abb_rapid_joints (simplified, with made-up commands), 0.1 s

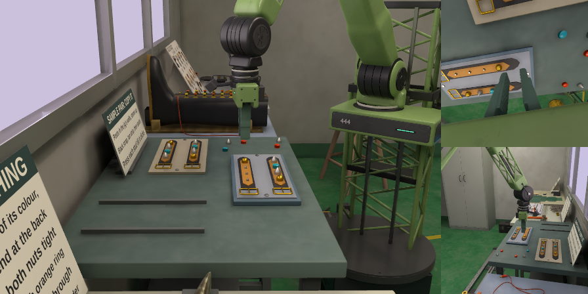R joints 5 36 111 0 34 42, 792 -64 869, 0 0 -100, -72 -69 0, 22. Torso joints 553. Base. Camera 1649 549 1181, -74 -60 -30, -62 78 0
MoveAbsJ [5.0,35.7,110.5,0.0,33.8,41.5], v10, fine, tool0;
g_MoveTo 21.8;
Set_torso [553.4];
Set_base [0.0,0.0,0.0];

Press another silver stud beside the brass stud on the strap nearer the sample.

MoveAbsJ [5.7,35.4,111.4,0.0,33.2,40.8], v50, fine, tool0;
g_MoveTo 25.8;
